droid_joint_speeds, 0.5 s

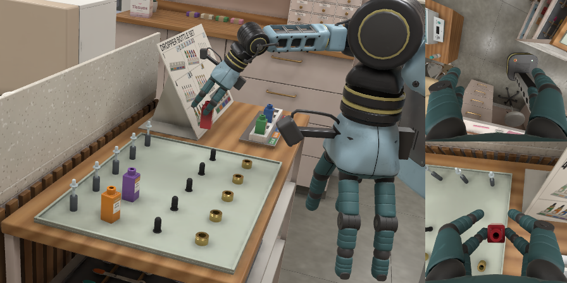R joints 89 100 -91 118 -108 62 -55, 458 -470 1006, 49 -11 -87, -22 -97 0, 38, tips 19 -27 131, 19 27 131, -19 21 131, -19 -21 131. L joints 159 85 -130 112 -74 115 -62, 357 403 1162, 0 0 -100, 0 -100 0, 112, tips 19 66 131, 19 -66 131, -19 -66 131, -19 66 131. Torso joints 724. Base. Camera 564 903 1459, -10 -92 -38, -99 6 10

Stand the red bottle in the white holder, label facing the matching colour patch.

[0.17, 0.50, -0.07, -0.25, 0.33, 0.00, -0.79, 0.66, 0.000, 0.000, 0.000, 0.000, 0.000, 0.000, 0.000, 0.000, 0.000, 0.000, 0.000, 0.000, 0.02, 0.00, -0.03, 0.00, 0.00, -0.01, 0.00, 0.00, 0.000, 0.000, 0.000, 0.000, 0.000, 0.000, 0.000, 0.000, 0.000, 0.000, 0.000, 0.000, 0.002, 0.000, 0.000, 0.000]
